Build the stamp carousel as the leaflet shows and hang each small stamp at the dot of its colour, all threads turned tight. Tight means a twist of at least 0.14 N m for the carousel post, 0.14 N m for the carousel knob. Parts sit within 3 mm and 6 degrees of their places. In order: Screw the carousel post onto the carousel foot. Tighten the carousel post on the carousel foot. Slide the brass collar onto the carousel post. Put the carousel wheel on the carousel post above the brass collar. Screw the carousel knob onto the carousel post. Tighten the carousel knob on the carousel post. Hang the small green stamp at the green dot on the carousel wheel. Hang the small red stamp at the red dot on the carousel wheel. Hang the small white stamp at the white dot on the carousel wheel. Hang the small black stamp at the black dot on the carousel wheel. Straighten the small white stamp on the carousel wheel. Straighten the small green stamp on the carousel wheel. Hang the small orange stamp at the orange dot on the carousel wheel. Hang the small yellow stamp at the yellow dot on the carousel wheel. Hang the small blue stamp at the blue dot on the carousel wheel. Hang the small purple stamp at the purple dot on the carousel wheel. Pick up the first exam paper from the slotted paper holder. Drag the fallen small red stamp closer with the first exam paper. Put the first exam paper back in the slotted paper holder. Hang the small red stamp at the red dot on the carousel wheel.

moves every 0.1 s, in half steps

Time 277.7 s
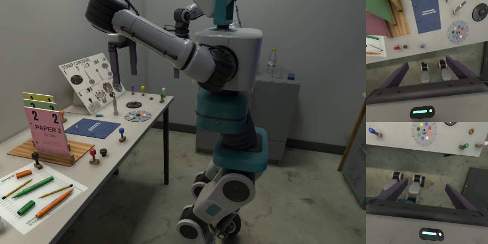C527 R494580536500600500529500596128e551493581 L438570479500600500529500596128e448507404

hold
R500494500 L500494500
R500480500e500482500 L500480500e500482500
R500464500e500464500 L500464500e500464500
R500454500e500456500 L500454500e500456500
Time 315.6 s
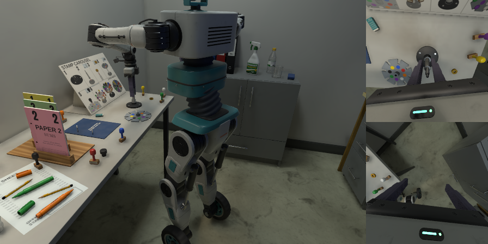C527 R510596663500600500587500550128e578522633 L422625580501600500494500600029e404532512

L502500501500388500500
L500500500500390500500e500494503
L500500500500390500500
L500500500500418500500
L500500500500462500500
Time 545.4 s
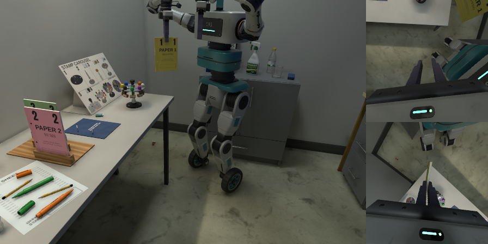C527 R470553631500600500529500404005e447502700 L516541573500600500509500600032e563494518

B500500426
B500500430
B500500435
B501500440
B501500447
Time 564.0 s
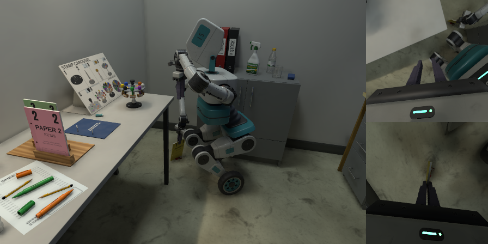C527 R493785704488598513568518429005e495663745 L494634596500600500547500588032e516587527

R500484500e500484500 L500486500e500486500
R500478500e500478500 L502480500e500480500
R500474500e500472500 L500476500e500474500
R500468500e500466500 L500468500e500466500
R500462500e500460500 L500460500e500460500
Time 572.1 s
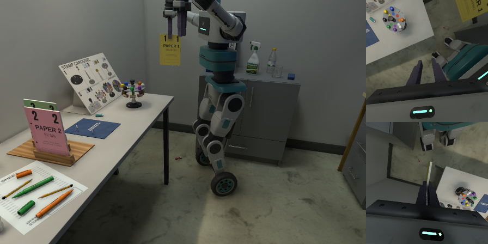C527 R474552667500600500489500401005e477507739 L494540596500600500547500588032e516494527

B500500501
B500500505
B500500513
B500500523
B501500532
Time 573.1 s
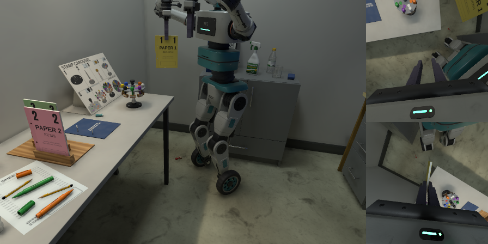C527 R469552646500600500512500401005e456507716 L505540581500600500526500597032e543494519

R500500498 B501500572
B501500575
B501500578
B501500580
B501500581
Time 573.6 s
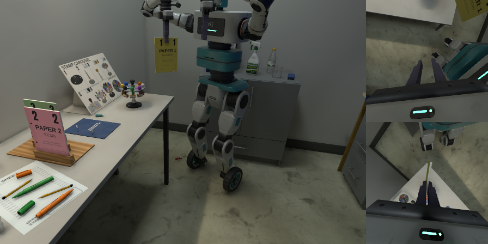C527 R470552618500600500540500408005e437507682 L523540567499600500497500600032e577494518

B501500581
B501500579
B501500577
B501500573
B501500569
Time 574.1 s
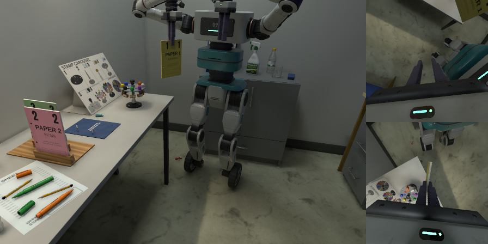C527 R481552590500600500567500426005e429507642 L547540558499600500465500594032e611494527

B501500563
B501500557
B501500550
B501500542
R498498501 B500500534
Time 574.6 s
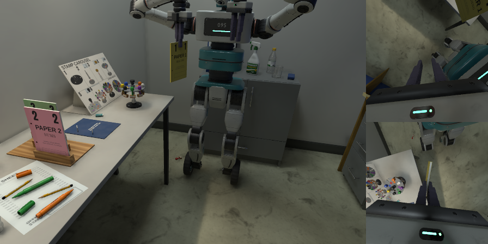C527 R491552574500600500580500441005e430507614 L563540556499600500447500585032e632494540

B500500525
B500500516
R498500501 L497500500 B500500508
B503500501
B510500497
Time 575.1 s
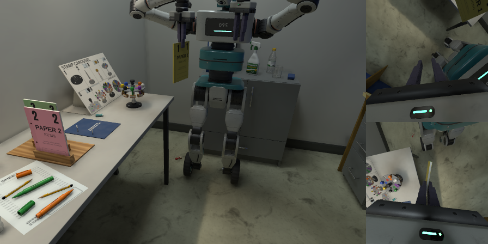C527 R494552571500600500583500444005e432507607 L566540556499600500444500583032e637494543

B518500496
B525500495
B533500493
B540500491
B546500489
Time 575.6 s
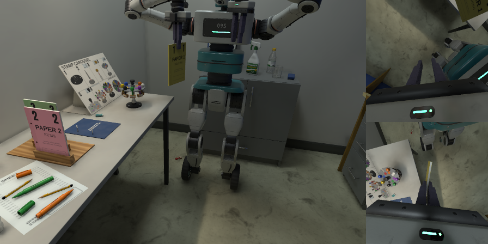C527 R488552556500600500581500442005e427507596 L559540539499600500446500584032e631493527

B552499488
B557499487
B561499486
B565499485
B567499485
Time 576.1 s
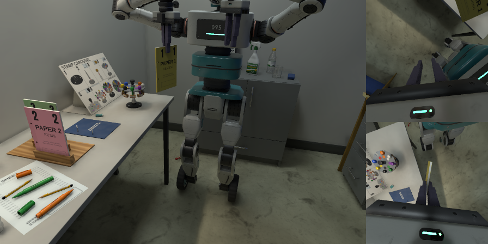C527 R476552532500600500578500438005e417507572 L547540511499600500450500587032e617493493

B569499484
B570499484
B571499484
B570499484
B568499484
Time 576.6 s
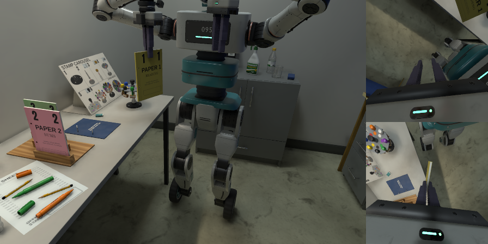C527 R458552497500600500574500433005e403507544 L527540471499600500456500590032e598493452

B565499485
B561499486
B557500487
B552500488
B547499489
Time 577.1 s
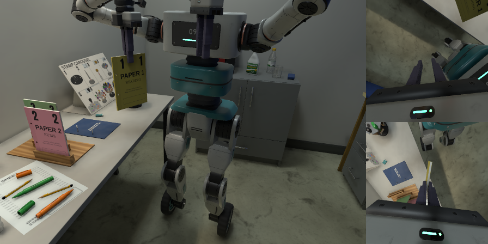C527 R443552471500600500571500429005e390507520 L510540442500600500461500592032e580494419

B541499491
B534500493
B526500494
R503498503 B518500495
B511500497
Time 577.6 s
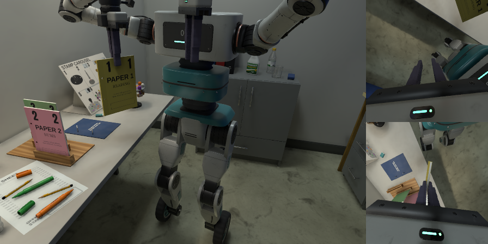C527 R435552460500600500569500427005e382507509 L502540429500600500463500593032e569494402

hold
hold
hold
hold
hold
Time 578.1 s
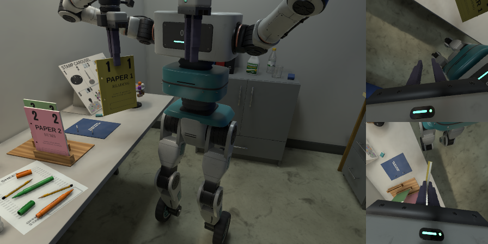C527 R435552460500600500569500427005e382507508 L502540429499600500463500593032e569494401

hold
hold
hold
E488493
E461477
E431458
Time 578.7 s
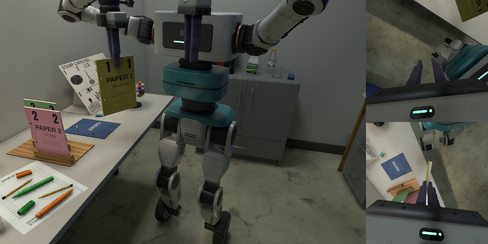C527 R435552459500600500569500427005e382507508 L501540429499600500463500593032e569494401

E412445
E414446
E437461
hold
hold
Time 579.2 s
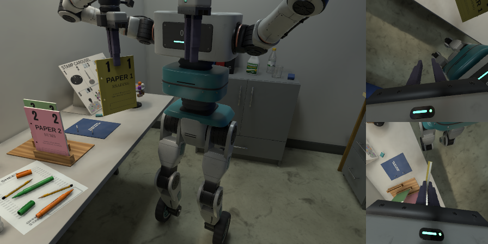C527 R435552460500600500569500427005e382507508 L502540429499600500463500593032e569494401

hold
hold
hold
hold
R477504508500514500500
R453510518500528500500
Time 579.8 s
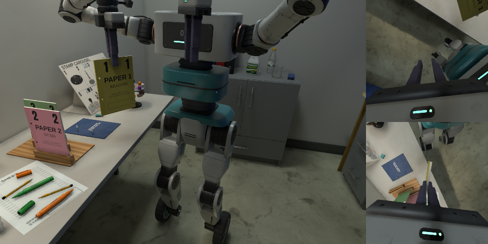C527 R431553461500600500563500423005e381508510 L502540429499600500463500593032e569493401

R432514527500540500500
R419516531500548500500
R412518533500552500500
R409518535502554501500
R410518533502554501500
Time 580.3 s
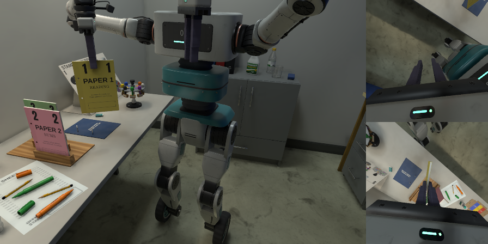C527 R408558469501600500521500402005e378517531 L501540429499600500463500593032e569494401

R411518529499552502500
R410518525499548502500
R405520519500540500500
R399522511500526500500
R397522504501516502500
